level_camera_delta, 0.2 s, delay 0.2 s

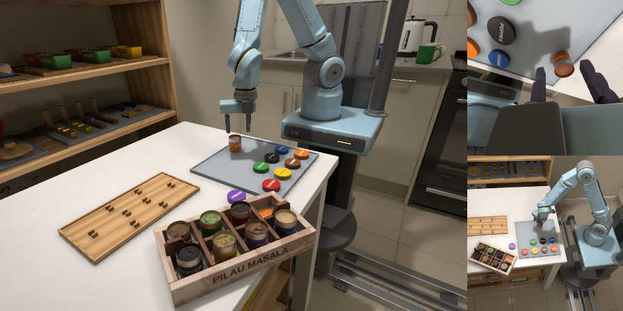R 28 297 760, 0 100 0, -100 0 -9, 50. Base. Camera 400, -2 46 89, 100 3 0

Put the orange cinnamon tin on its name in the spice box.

R491516539500500500500 B500500500
